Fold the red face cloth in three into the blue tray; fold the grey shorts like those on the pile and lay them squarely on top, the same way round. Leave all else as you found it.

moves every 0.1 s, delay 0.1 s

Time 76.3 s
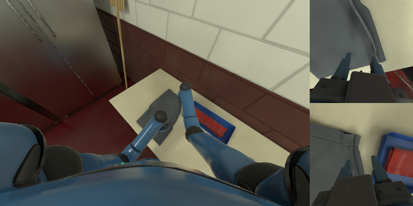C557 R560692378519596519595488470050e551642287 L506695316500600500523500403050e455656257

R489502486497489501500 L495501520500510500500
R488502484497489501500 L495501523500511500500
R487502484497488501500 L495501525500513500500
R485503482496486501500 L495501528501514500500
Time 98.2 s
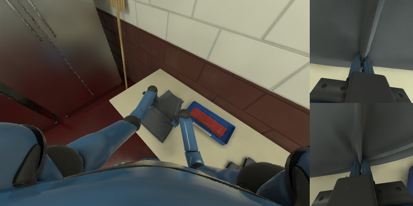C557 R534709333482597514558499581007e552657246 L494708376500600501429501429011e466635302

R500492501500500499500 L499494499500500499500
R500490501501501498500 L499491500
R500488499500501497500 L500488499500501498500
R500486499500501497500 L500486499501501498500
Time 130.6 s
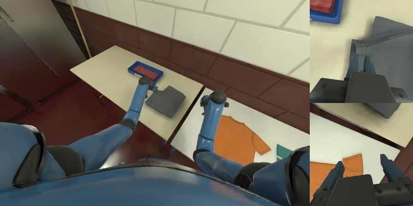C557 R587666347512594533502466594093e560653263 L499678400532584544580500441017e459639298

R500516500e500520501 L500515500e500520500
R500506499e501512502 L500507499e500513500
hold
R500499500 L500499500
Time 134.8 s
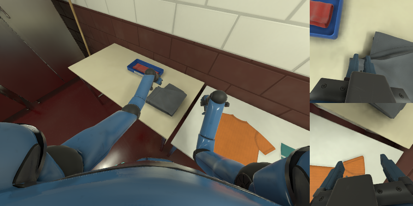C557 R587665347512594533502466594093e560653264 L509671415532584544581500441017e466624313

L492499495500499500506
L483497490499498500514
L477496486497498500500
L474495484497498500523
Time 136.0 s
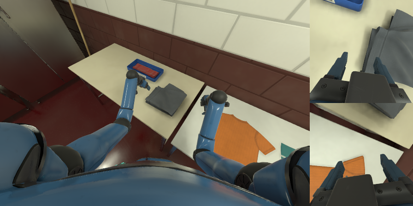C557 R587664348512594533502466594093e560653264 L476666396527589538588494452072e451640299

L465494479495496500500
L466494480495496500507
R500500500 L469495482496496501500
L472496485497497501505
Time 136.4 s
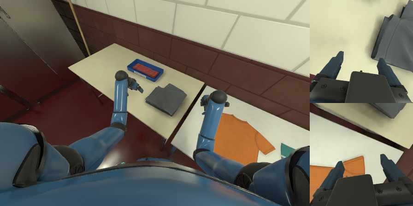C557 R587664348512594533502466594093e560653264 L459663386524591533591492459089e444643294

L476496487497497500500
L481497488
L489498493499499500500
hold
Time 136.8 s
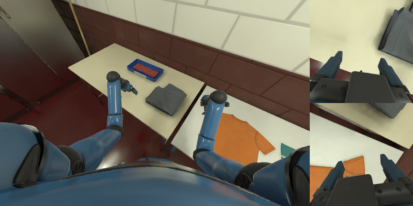C557 R587665348512594533502466594093e560653264 L449661380522592531592490462094e441645291

hold
hold
hold
hold
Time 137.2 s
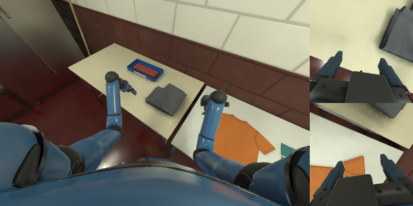C557 R587665348512594533502466594093e560653264 L449661380522592531592490463094e441645292

hold
hold
hold
hold
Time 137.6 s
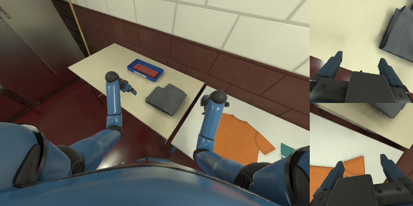C557 R587665348512594533502466594093e560653264 L449661380522592531592490463094e442644292

hold
hold
hold
hold
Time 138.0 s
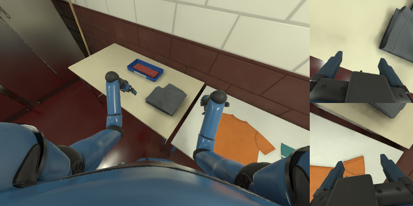C557 R587665348512594533502466594093e560653264 L449661380522592531592490463094e441644292

done
